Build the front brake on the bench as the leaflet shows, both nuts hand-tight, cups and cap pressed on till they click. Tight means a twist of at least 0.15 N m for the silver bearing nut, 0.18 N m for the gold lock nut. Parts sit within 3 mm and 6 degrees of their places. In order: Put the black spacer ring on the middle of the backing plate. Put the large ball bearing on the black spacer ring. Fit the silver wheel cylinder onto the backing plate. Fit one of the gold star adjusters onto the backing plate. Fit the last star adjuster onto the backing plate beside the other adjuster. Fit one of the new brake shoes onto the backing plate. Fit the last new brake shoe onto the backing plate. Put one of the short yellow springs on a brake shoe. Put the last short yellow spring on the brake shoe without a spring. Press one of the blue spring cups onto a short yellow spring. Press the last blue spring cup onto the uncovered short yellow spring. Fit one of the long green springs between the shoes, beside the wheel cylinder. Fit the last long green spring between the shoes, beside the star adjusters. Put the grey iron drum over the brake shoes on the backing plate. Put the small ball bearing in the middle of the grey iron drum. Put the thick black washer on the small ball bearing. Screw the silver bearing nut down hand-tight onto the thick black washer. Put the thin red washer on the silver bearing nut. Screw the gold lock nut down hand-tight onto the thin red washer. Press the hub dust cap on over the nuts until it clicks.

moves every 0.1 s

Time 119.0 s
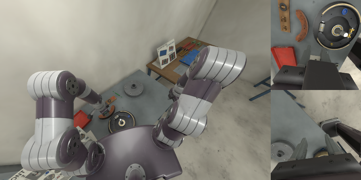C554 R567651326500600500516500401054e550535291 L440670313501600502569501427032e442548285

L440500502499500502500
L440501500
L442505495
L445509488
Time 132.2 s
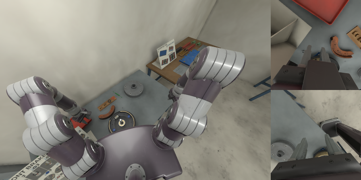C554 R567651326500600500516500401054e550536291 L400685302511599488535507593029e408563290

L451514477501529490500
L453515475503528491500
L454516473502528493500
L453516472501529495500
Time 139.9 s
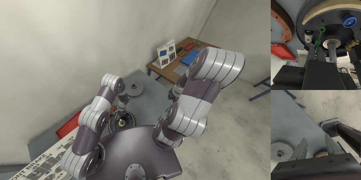C554 R567652326500600500516500401054e550536290 L460698312466588467569500428011e473580313

L500501499
L499510498499500501500
L498519497499501502500
L498520498
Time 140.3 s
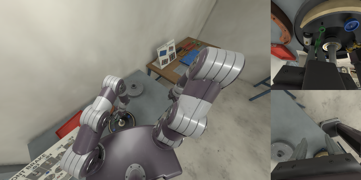C554 R567652326500600500516500401054e550536291 L459702312464587466569500427011e473584315

L499514499
L500509499
L500505498
hold
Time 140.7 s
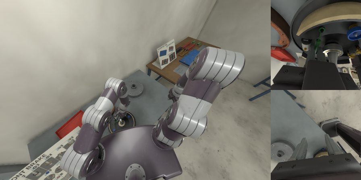C554 R567652326500600500516500401054e550536290 L459707312464587467568500427011e474588316

hold
hold
L499502499500500500515
L499502499500500500505
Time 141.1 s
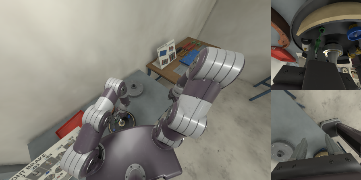C554 R567652326500600500516500401054e550536291 L460707312464587466568500427011e474589316

hold
L499501499
L499499499
L500494498
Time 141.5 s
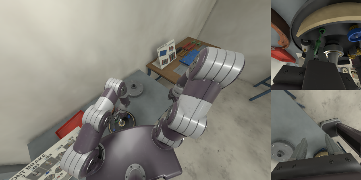C554 R567652326500600500516500401054e550536290 L459707311464587466568500427016e474589316

L500488498
L500478499
L499468499
L499456499
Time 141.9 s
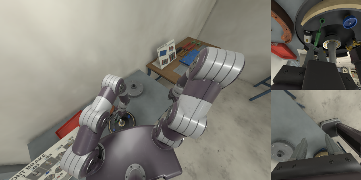C554 R567652326500600500516500401054e549536290 L460696312464587467568500427016e473581313

L499449498
L499447498
L499450498
L499467498
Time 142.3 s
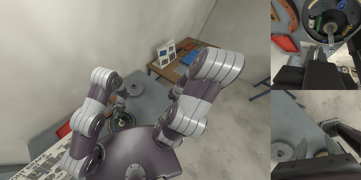C554 R567652326500600500516500401054e550536291 L460676312464587467568501427016e470563305

hold
L499498499
hold
hold
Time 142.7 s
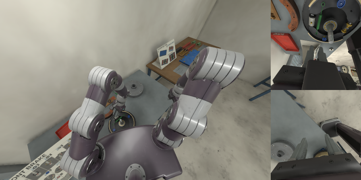C554 R567652326500600500516500401054e550536290 L460675311464587467568500427016e470561304

hold
L498499498
hold
L498499498
hold
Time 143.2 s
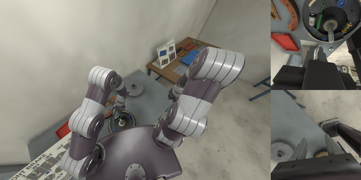C554 R567652326500600500516500401054e550536291 L459675311464587466568500427016e469561304

hold
hold
B500498501
B501491504
B502481509
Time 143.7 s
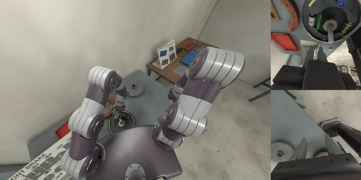C554 R568651326501600500516500401054e550536291 L460675312464587467568500427016e470561304

B504470514
B505460519
B506452522
B507445525
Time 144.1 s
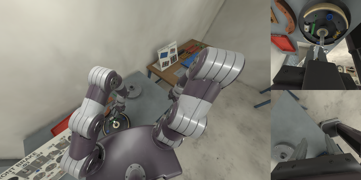C554 R567652326500600500516500401054e548536290 L460675311464587467568500427016e468561303

B508441527
B508437530
B508436530
B508436530
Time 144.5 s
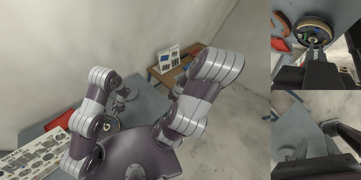C554 R567652326500600500516500401054e547536289 L459675311464587467568500427016e467561303

B508439528
B508443526
B507449524
B505457520
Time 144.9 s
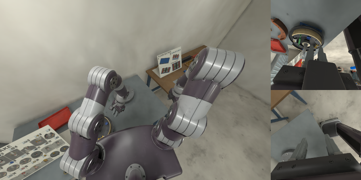C554 R566652326500600500516500401054e546536289 L458675311464587466568500427016e466561303

L496500498500500499500 B504465517
B503475512
B502485507
hold
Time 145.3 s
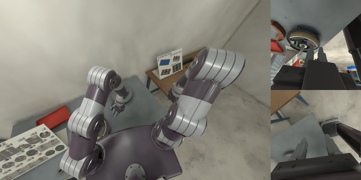C554 R566652326500600500516500401054e548536290 L458675311464587466568500427016e467561303

hold
hold
hold
hold
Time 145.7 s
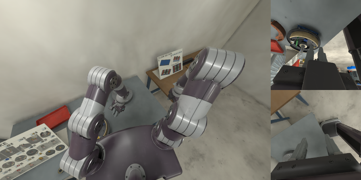C554 R567651326500600500516500401054e550536291 L459675311464587466568500427016e470561304

hold
hold
hold
hold
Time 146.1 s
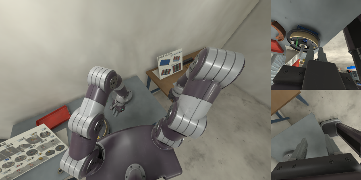C554 R567652326500600500516500401054e549536291 L459675311464587466568500427016e469561304

L491507512503505490500
L484516527506511481500
L477521537511517478500
L475522541515522478505
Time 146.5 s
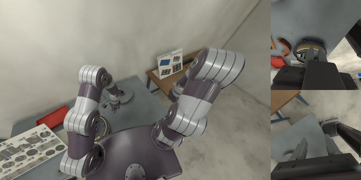C554 R567652326500600500516500401054e550536291 L453682323483596480553492416016e459561307

L475521541518525482500
L477519538520526486500
L479515533520524493500
L479512530518521499500
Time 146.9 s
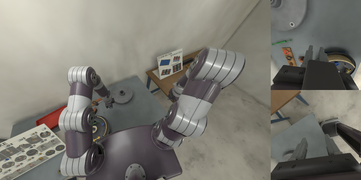C554 R567652326500600500516500401054e550536290 L444690339498600509520509402021e446565311

L481511527515518502500
L482511527514518504500
L479512530514520507500
L476513531514521510500
